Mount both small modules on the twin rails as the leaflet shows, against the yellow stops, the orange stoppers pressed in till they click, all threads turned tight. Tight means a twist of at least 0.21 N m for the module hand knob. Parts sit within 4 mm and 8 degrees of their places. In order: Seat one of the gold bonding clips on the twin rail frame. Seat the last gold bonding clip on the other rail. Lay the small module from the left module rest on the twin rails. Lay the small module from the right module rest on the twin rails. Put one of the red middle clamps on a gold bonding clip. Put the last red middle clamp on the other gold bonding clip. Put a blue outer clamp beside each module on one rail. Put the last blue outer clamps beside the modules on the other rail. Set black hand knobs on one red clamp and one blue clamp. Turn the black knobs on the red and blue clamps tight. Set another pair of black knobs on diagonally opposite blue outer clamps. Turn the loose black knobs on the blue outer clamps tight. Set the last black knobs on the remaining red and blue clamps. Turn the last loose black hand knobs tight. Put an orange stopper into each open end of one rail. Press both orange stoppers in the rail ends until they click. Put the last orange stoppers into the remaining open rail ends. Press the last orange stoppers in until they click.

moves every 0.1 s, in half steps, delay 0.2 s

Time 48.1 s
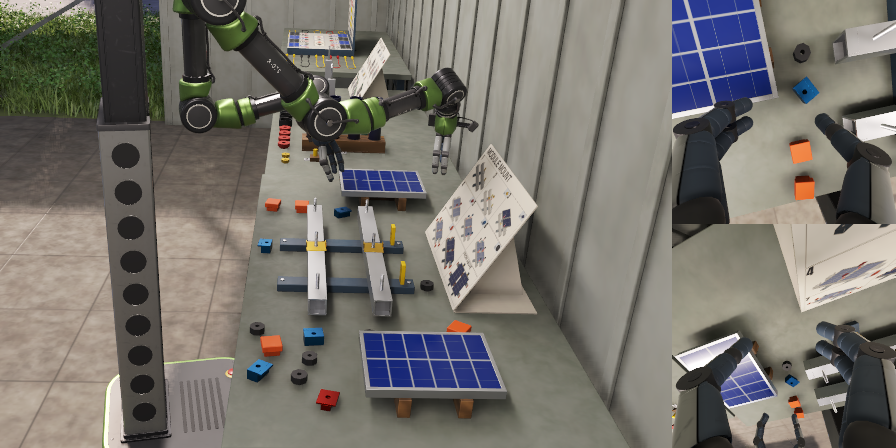C525 R577666723500600500479500402071t500455646i512543647m488543647e495622670 L504685749534593488478495403069t500544645i512458647m488458647e406646751

B527472572
B524474566
B521477557
B517481547
B512487534
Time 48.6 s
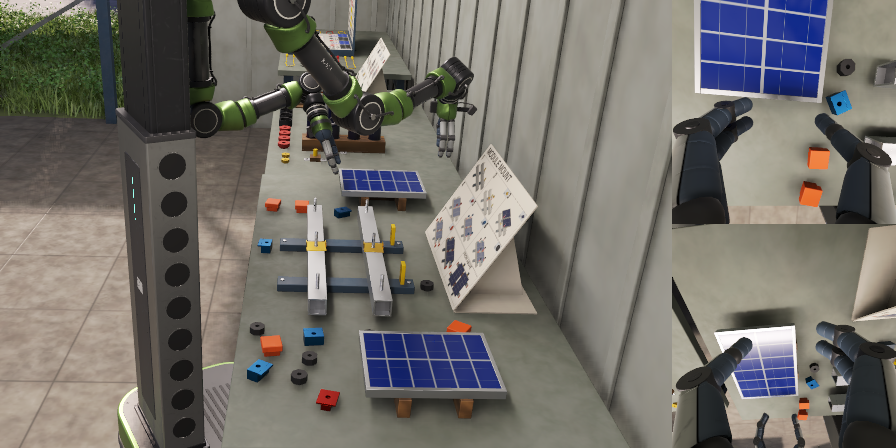C525 R581666758500600500506500400071t500455646i512543647m488543647e516622686 L504685764536593497505495400069t500544645i512458647m488458647e409646739

B507492521
hold
hold
hold
hold
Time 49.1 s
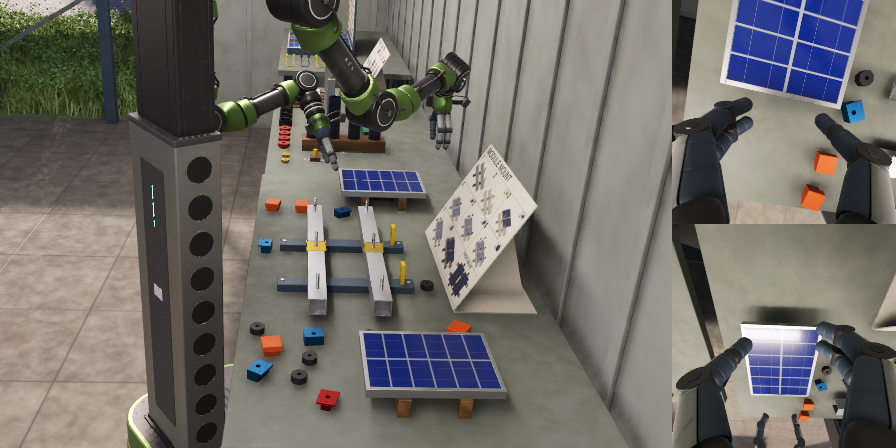C525 R580666773500600500517500401071t500455646i512543647m488543647e523622694 L503685770536593501516495401069t500544645i512458647m488458647e411646735

hold
hold
hold
hold
hold
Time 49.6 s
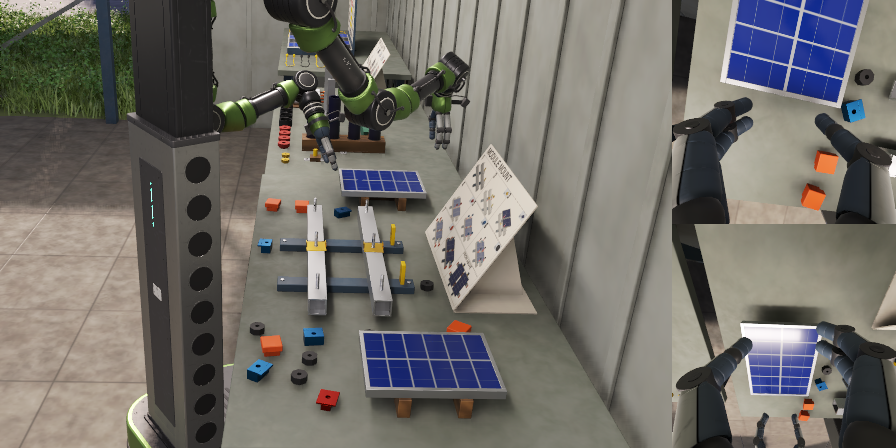C525 R580666773500600500517500401071t500455646i512543647m488543647e523622694 L502685770536593501516495401069t500544645i512458647m488458647e411646735

R497516498
R497540501 L497498501
R497572501 L497500501
R497592501 L497500501
R496590500
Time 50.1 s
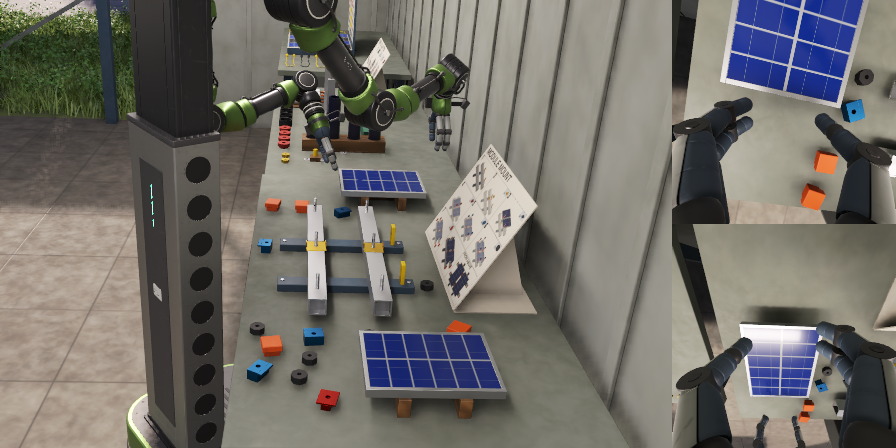C525 R579669773500600500517500401071t500455646i512543647m488543647e523623694 L502685770536593501516495401069t500544645i512458647m488458647e411646735

R497574498 L497498498
R497542498
hold
R498504499
hold
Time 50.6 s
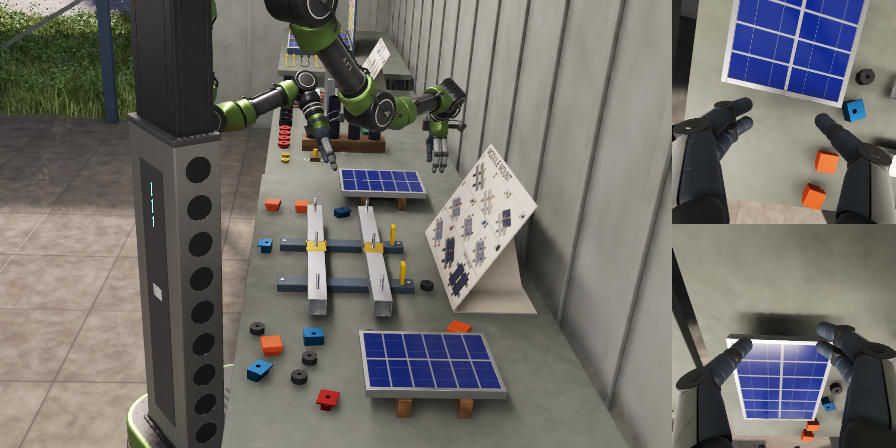C525 R579685773500600500517500401071t500455646i512543647m488543647e523623693 L502685771536593501516495401069t500544645i512458647m488458647e411646735

hold
hold
hold
R497520498 L501520498
R495542497 L501542498
R492560498 L503560499
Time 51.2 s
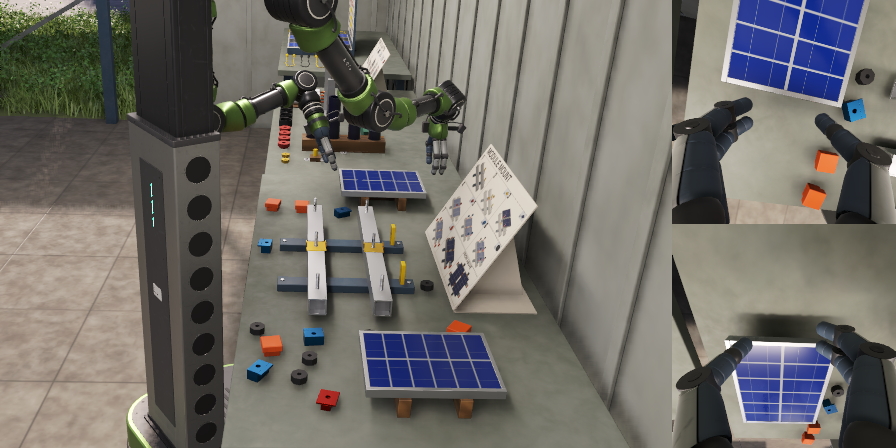C525 R579685774500600500517500401071t500455646i512543647m488543647e523623693 L502685771536593501516495401069t500544645i512458647m488458647e411646735

R489562498 L504564500
R487554499 L509556501
R485544498 L512544500
R488528497 L510530499
R490518497 L507518497
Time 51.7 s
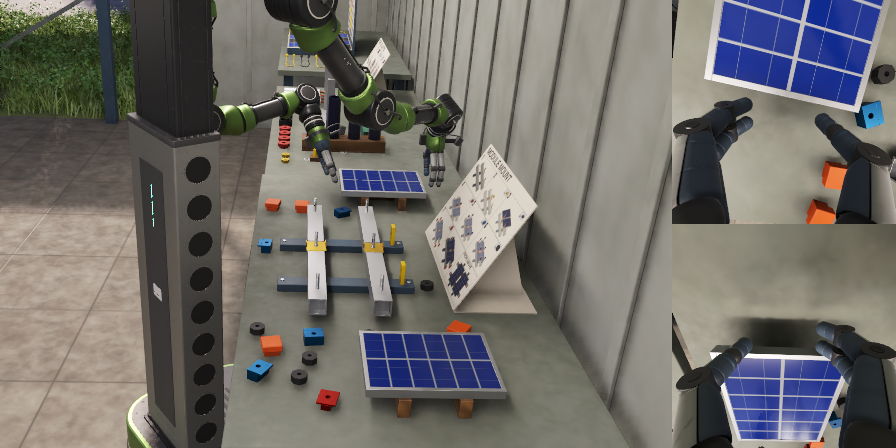C525 R577697774500600500517500401071t500455646i512543647m488543647e523622695 L503697771536593501516495401069t500544645i512458647m488458647e412646735

hold
hold
hold
hold
R495498497 L503498499
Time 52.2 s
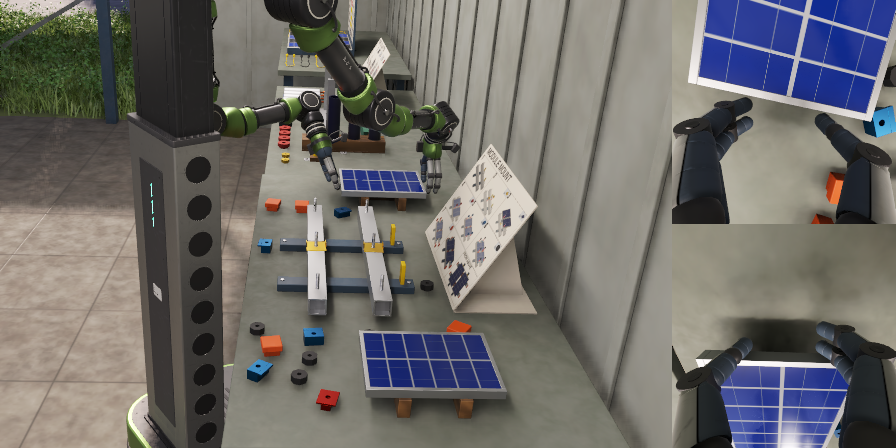C525 R576701773500600500517500401071t500455646i512543647m488543647e522622694 L505700771536593501516495401069t500544645i512458647m488458647e412646736

R489498498 L507498500
R483498497 L512500500
R480498498 L514500499
R480498498 L516498500
R480500498 L516498500
hold
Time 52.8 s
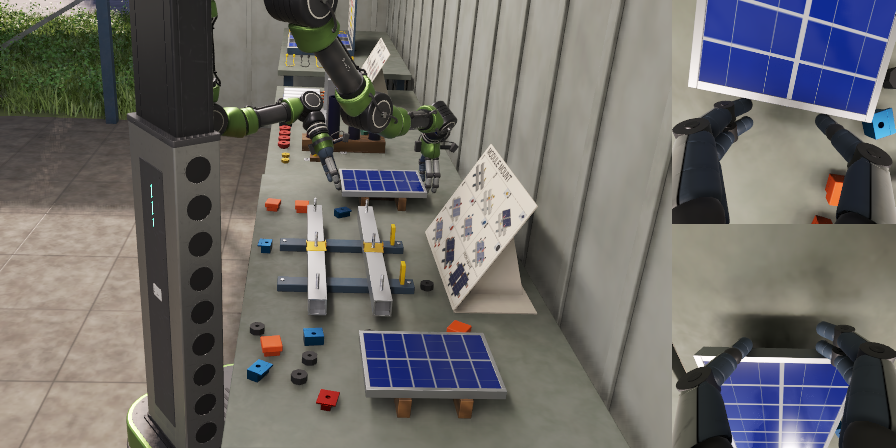C525 R575700773501600500516500401071t500456646i512543647m488544647e521624693 L506700771535594501516495401069t500544645i512457647m488458647e413646737

hold
Rm500498500
Li500500499
R481504496
Lt500501501
Lt500502501i500501500
hold
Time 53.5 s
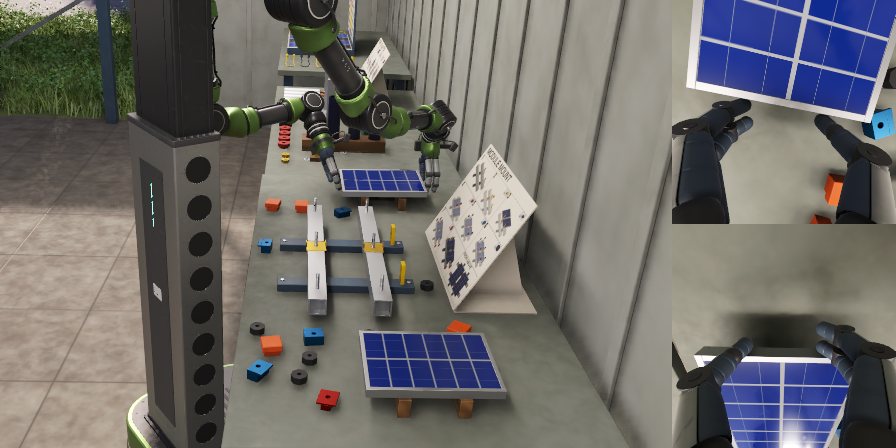C525 R575700774501600500516500401070t500456646i512543647m488544647e520624693 L506701770534594500515495401069t500543645i512456646m488458647e414646737

R481502496m500497499 L513494501
R479486492t500500499 L511478497
R477468484 L509458489i500501501
R470450464 L502438469t500502500
R462440440m500497500 L493430445
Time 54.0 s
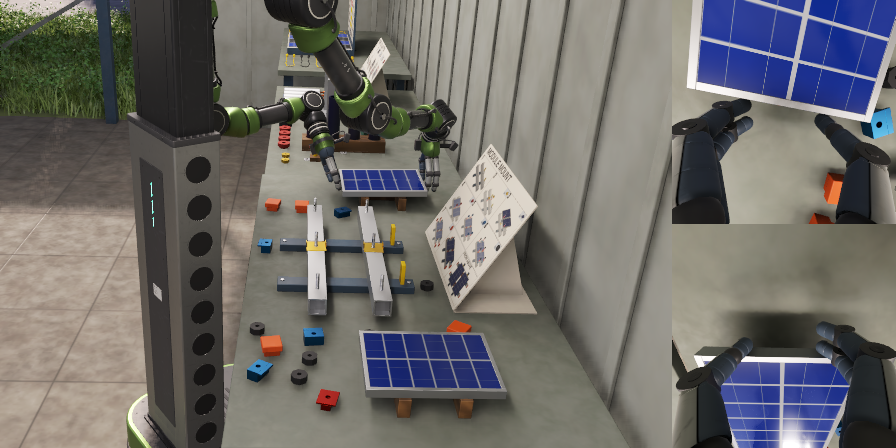C525 R575699773501600500516500401070t500456645i512543647m488544646e520625693 L506700770534594500515495401069t500544646i512457646m488458647e414646737

R452442413 L484432418
R446450395 L479440399
R443460382t500500501 L473450386
R439470372 L471460378
R437478367m500496500 L469468372
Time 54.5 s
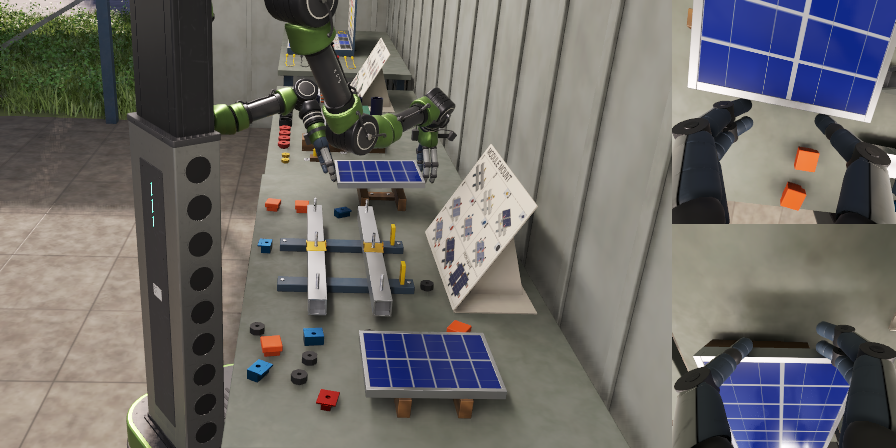C525 R570687759502600501516500401070t500456645i512543647m488544646e512634681 L501688756534594501516496401069t500544646i512457647m488458647e405646732

R437482367 L468472371
R437488367 L468476371
R437492367 L468480374t500503500
R439494372 L471484378t500503500
R441496376 L473488381t500503499
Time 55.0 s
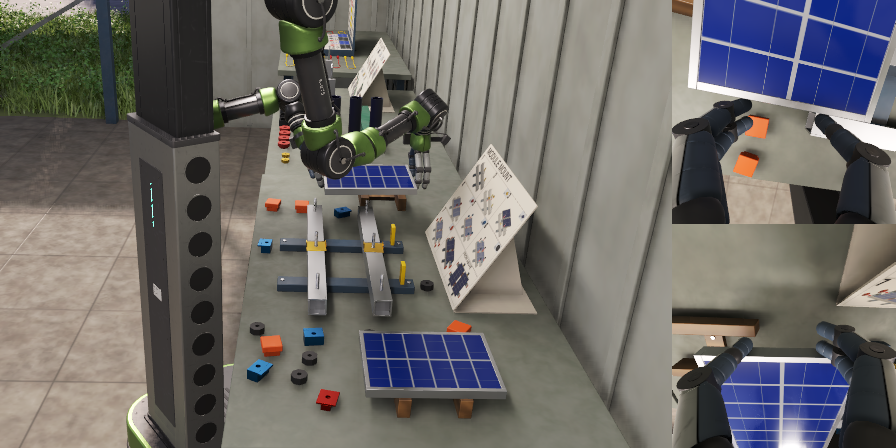C525 R561682732502600501516501401070t500456646i512543647m488543646e498643663 L492683729533594502516496401069t500544646i512457647m488458647e387642732

R443500382 L474490384i500500499
R444502383 L476490385
R445504385 L475492387t500502500
R445504385m500496501 L476494385
R443506384 L476498385i500499500
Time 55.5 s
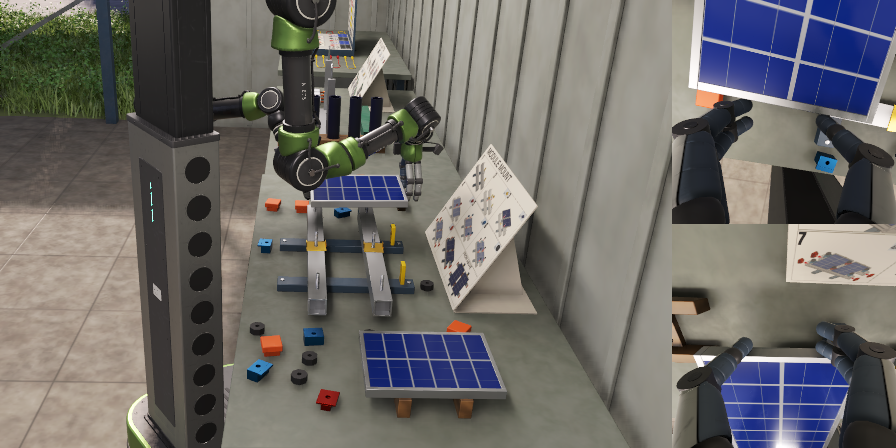C525 R552682707502600501516501401070t500456646i512543647m488543646e482646650 L483683704533594502516497401070t500545645i512458646m488458647e380640746

R444508387t500501499 L476498388
R450510405m500496500 L480500404t500501501
R457512428 L488500427i500499501
R468510455m500496499 L498500457
L508498479
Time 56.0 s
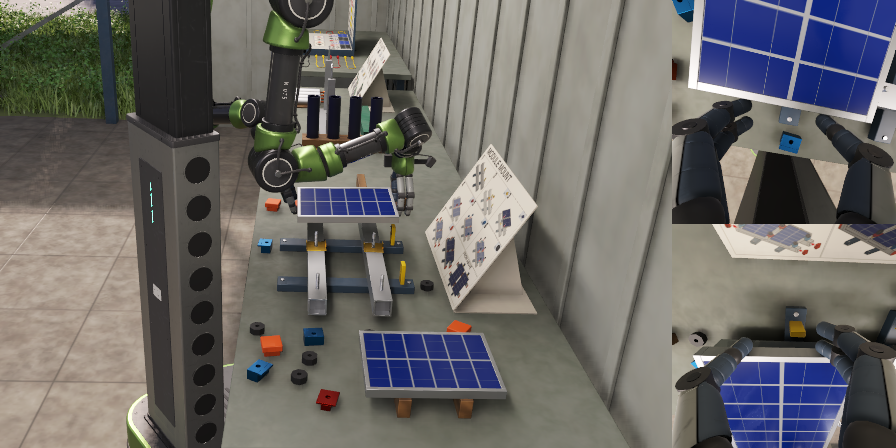C525 R545683685502600501516500401070t500456645i512543647m488543647e467645645 L476684683534594502515497401070t500544645i512457646m488458647e391641757

hold
Rt500501500
hold
hold
L513494498499498495500
Rt500501501 Lt500502500
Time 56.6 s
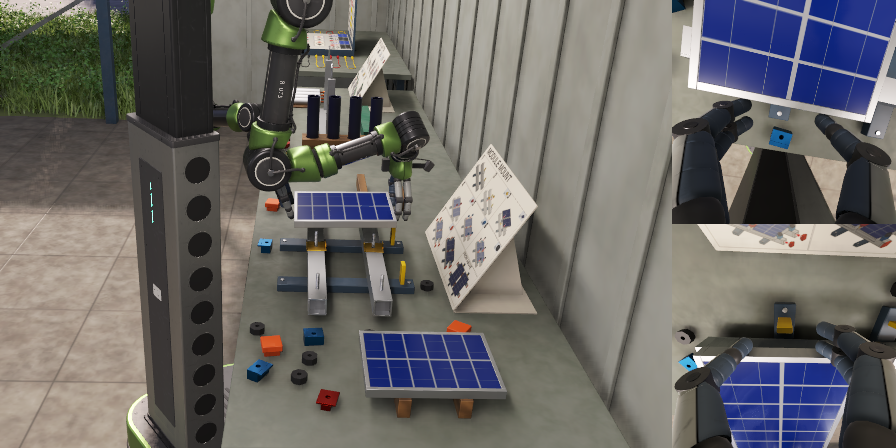C525 R544684681501600500516500401070t500456645i512543647m488543647e463645645 L475684679534594502515496401069t500544646i512457647m488458647e394642757

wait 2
R481506496499498506500m500495499 L512492500499500497500
R480512495498500508500 L511492502498500499500
R481522493 L511504502498500499500
R480532495 L512518500t500503500
R481540496 L513532501
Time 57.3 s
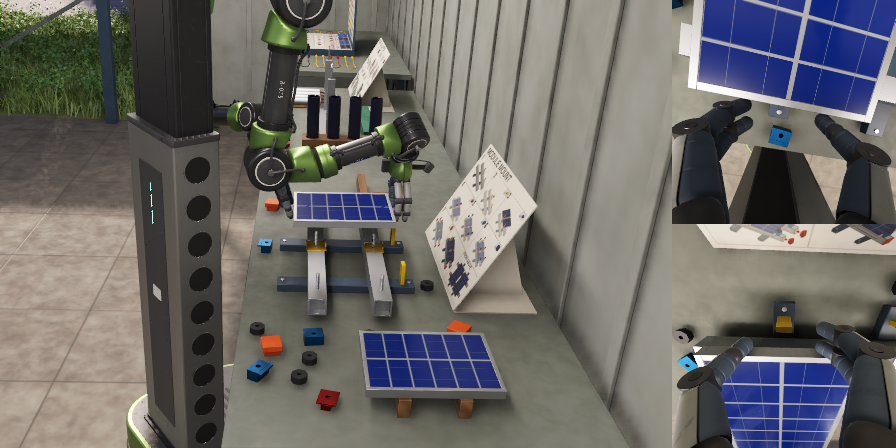C525 R543685681500600500516500401070t500456646i512543647m488543646e464645645 L474684679532595500515495401069t500544646i512457647m488458647e394642757

R481544496t500502499 L513536501
R483542497 L513534501
R483538497m500496500 L514528499
R483528497 L514520499
R485520498 L515512498
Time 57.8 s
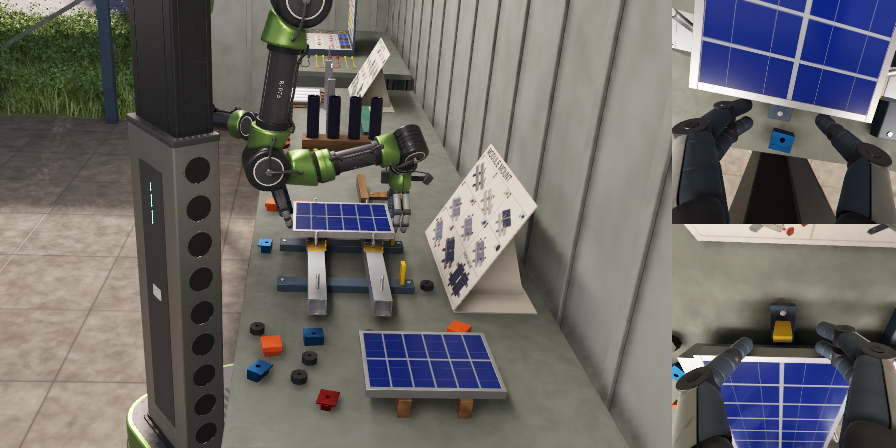C525 R543692681499600499515500401070t500456645i512543647m488543646e463645645 L474692679532595500515495401070t500544646i512457647m488458647e393642757

R492512498 L514506499i500499500
R499508497t500501500 L513500498
R499506497
L510496499
hold
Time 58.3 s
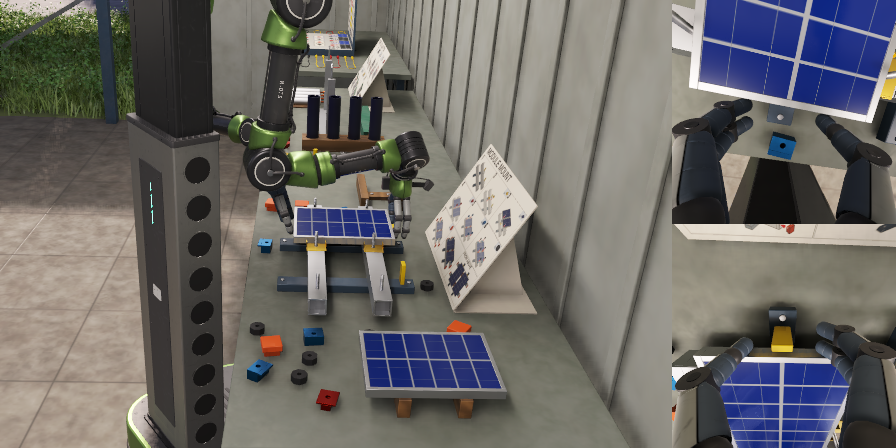C525 R544696681499600499515499401070t500456645i512543647m488543646e464645645 L475695679532595500515495401070t500545646i512458647m488458647e393642757

Rm500496501 Lt500501500i500498500
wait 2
Rt500501501m500496500
hold
Rt500502501 Li500498500
Rt500502500
Rm500497499 Lt500501500
Lt500500499
R493502500 Li500497500
Rt500502500 L506494501
R493500500
L508496502
R494502499m500498500
